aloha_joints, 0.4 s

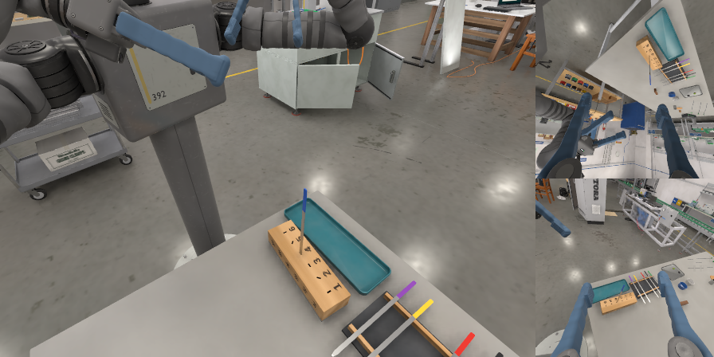R joints 82 52 -39 142 -128 94 -7, 427 -89 1265, 62 60 -50, 78 -51 36, 124. L joints 81 40 -23 139 -116 125 -7, 331 98 1258, 32 -60 -73, 88 47 0, 124. Camera 741 -301 1395, -54 51 -67, 72 70 -4
[1.420, 0.702, -0.401, 2.418, -2.032, 2.174, -0.119, 1.00, 1.430, 0.909, -0.674, 2.475, -2.231, 1.638, -0.130, 1.00]

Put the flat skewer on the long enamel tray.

[1.390, 0.715, -0.412, 2.406, -2.042, 2.152, -0.155, 1.00, 1.431, 0.909, -0.675, 2.474, -2.232, 1.638, -0.130, 1.00]
